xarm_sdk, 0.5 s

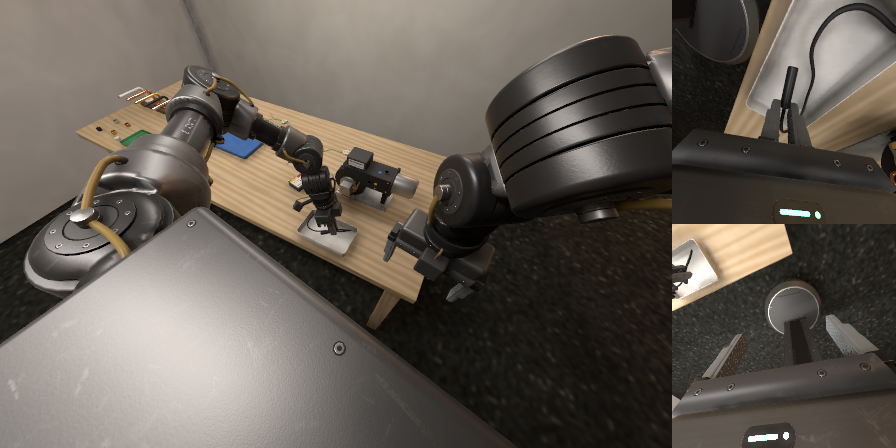R 316 18 345, 0 0 -100, 0 -100 0, 110. L 445 304 67, 1 -27 -96, 89 44 -12, 11. Camera 108 44 712, 46 34 -82, 60 -80 0
right.set_servo_cartesian([316.2, 18.2, 344.6, 179.9, 0.0, 0.0])
right.set_gripper_position(850)
left.set_servo_cartesian([444.5, 303.9, 67.4, -173.2, 14.0, 118.1])
left.set_gripper_position(88)

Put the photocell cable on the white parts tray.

right.set_servo_cartesian([316.3, 18.1, 345.1, 180.0, 0.0, 0.0])
left.set_servo_cartesian([432.1, 294.2, 33.3, -174.9, 1.4, 92.1])
left.set_gripper_position(3)
